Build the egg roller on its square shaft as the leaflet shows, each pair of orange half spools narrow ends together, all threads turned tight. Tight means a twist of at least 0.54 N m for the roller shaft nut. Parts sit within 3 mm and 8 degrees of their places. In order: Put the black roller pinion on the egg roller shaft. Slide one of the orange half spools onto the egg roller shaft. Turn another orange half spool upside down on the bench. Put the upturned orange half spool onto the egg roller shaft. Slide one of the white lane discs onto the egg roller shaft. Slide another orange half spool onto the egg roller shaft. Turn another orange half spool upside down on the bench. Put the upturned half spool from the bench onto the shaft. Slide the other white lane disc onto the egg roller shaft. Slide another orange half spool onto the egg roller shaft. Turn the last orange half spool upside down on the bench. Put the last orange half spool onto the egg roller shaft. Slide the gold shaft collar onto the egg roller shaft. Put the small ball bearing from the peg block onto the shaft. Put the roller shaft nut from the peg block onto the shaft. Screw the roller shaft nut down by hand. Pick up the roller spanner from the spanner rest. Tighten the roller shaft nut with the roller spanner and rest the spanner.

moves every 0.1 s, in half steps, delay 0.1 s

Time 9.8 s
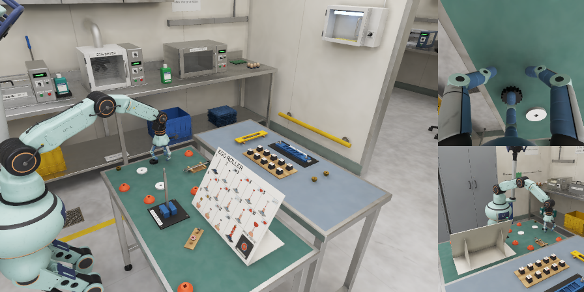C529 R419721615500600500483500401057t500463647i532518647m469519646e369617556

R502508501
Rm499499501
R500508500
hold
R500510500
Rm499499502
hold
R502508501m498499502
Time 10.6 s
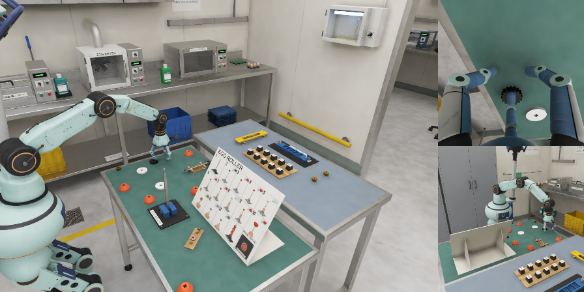C529 R419721615500600500483500401057t500463647i532518647m469519646e370617556

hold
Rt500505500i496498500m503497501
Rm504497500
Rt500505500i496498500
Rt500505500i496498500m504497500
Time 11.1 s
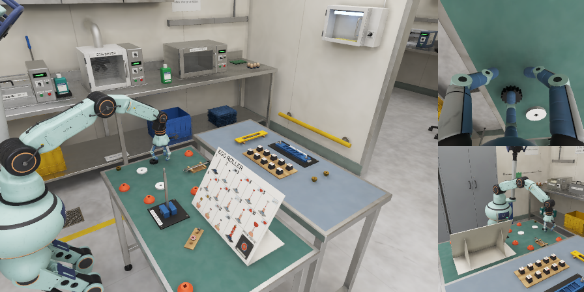C529 R419721615500600500483500401050t500468646i528516647m470517646e370617556

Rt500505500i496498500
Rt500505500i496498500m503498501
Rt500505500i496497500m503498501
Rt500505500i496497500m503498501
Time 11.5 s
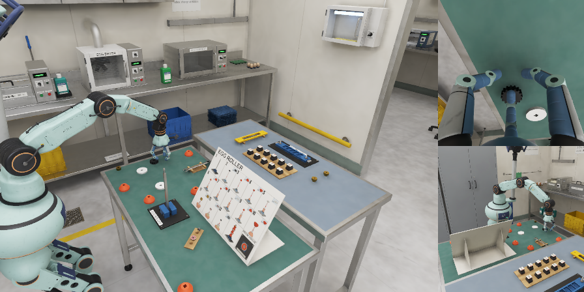C529 R419721615500600500483500401040t500474646i524514647m473516646e370617556

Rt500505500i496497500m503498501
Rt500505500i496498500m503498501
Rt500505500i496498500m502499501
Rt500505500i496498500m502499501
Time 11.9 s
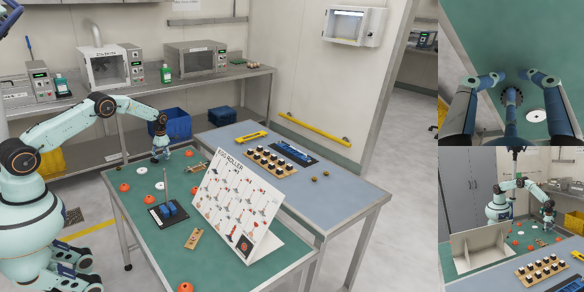C529 R419721615500600500483500402027t500481646i519511647m480512645e370617556

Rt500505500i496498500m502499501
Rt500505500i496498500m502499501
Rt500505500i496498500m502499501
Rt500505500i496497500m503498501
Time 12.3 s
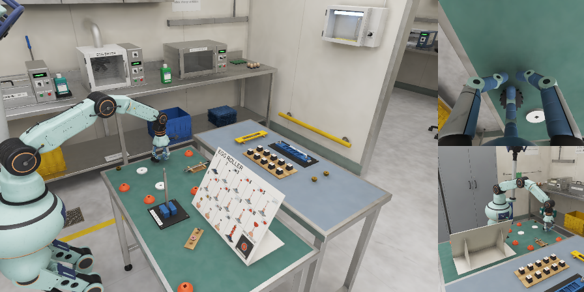C529 R419722615500600500483500401017t500487647i515509647m483510646e370617556

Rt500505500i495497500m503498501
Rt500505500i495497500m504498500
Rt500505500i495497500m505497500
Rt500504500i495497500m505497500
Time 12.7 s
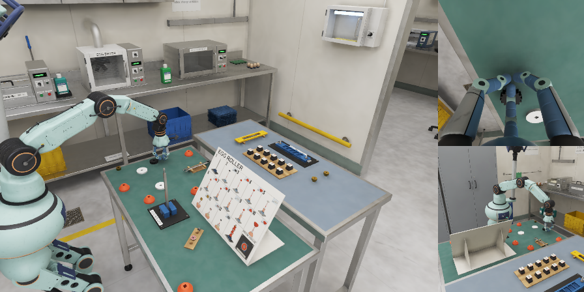C529 R419722615500600500483500401005t500493647i510505647m487507647e370617556

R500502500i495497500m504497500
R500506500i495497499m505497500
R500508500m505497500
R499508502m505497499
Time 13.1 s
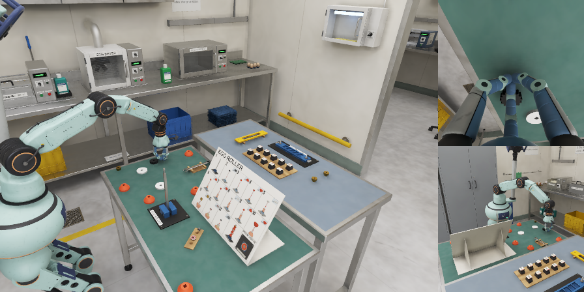C529 R419723615500600500483500401000t500494647i507504648m492505648e370618556

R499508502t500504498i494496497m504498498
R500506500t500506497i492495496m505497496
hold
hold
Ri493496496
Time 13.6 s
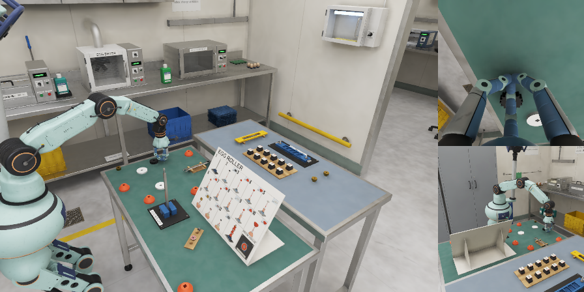C529 R419724615501600500483501401000t500494647i506504648m492504647e370619556

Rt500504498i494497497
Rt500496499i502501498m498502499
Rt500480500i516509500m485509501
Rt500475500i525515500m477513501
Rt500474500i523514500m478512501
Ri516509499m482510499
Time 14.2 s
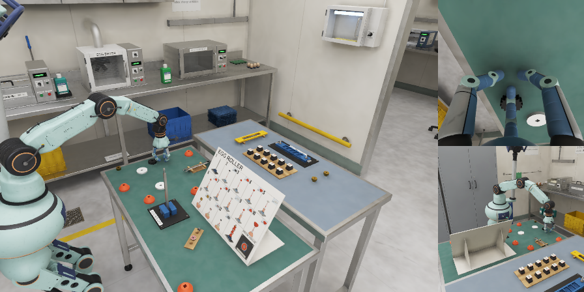C529 R419724615500600500483500401044t500469647i526516647m475514647e370619556

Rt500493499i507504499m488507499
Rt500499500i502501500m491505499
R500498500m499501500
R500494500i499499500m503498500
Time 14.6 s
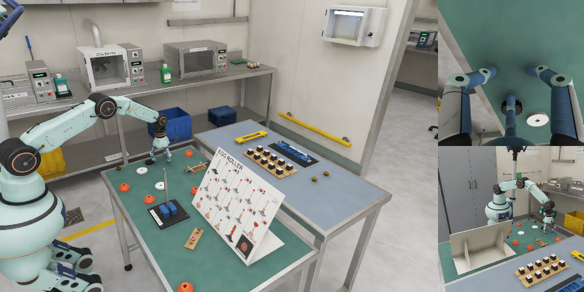C529 R419724615500600500483500401062t500463647i533519647m463521646e370619556

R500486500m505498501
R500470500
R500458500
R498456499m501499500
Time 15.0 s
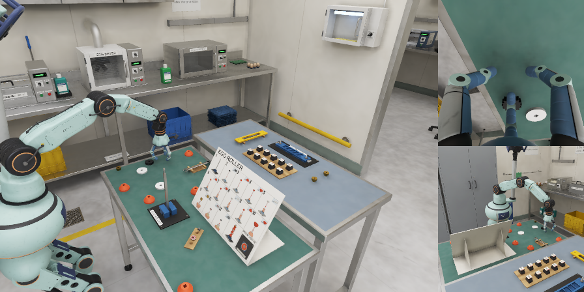C529 R419718615501600501483501401058t500463647i532519647m468519647e369615555

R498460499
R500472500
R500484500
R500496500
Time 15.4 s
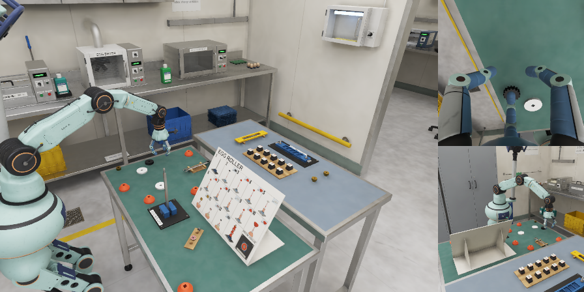C529 R419712615501600501483501401058t500463647i532519647m468519647e368611554

hold
hold
R484490497500502500500
R461480493500506500500
